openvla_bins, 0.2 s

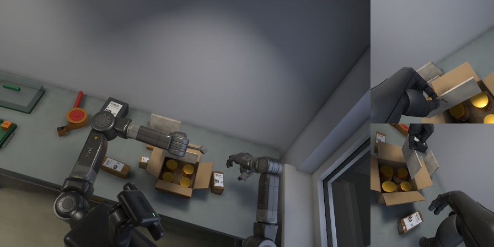R 219 211 1334, -16 61 77, -52 -72 46, 55, tips 15 12 125, 24 82 126, 6 82 126, -10 40 66, -21 39 59. L -29 115 1363, -16 57 80, -12 80 -59, 0, tips 15 -40 125, 16 -54 126, 6 -45 62, -10 -43 56, -22 -41 51. Base. Camera 1387, 16 -61 -77

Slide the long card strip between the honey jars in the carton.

128 128 128 128 128 128 147 128 128 128 128 128 128 128 128 128 128 128 128 128 128 128 134 138 122 129 127 125 0 128 128 128 128 128 128 128 128 128 128 128 128 128 128 128 128 128 128
